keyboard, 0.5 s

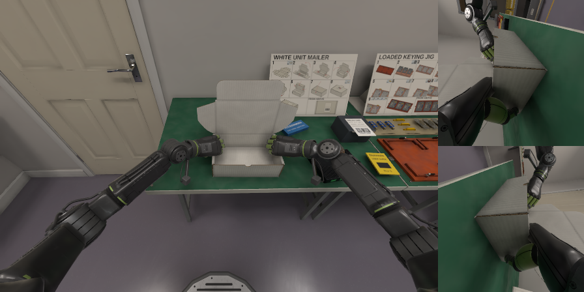R 228 550 490, -9 72 69, -99 -14 2, 5, tips 13 35 124, 20 54 125, 4 56 125, -12 59 122, -27 61 109. L -21 551 491, 7 72 69, -99 13 -3, 6, tips 17 -37 124, 21 -58 124, 4 -59 125, -13 -61 121, -27 -63 109. Base. Head 0 47. Camera 584, 0 73 68, 100 0 0

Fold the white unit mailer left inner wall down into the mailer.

R> f2 i1 z2 thumb -3 -18 5 index 0 10 3 middle 0 6 2 ring 1 4 0 little 0 2 0 L> d1 f2 i2 z2 thumb 0 15 4 index 0 -3 1 middle 0 -5 1 ring -1 -3 0 little 0 -3 0
